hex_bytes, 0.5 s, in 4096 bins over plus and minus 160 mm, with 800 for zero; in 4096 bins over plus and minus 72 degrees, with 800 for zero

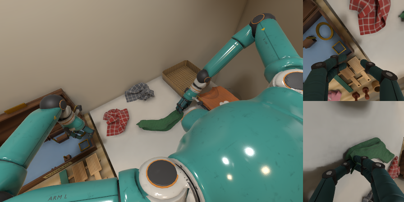R 119 715 473, -47 83 -30, -70 -55 -45, 0, tips 0 -6 147, 12 7 148, -12 7 147. L -351 591 275, 0 100 0, 99 0 -13, 32, tips 0 25 145, 12 -24 147, -12 -24 147. Base. Camera 1545, -6 79 61, 100 8 0

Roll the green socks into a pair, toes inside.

800800800800800800AFC80064584A80096B83280097A831800800800800800800ACE800800800800800800800800800800800800
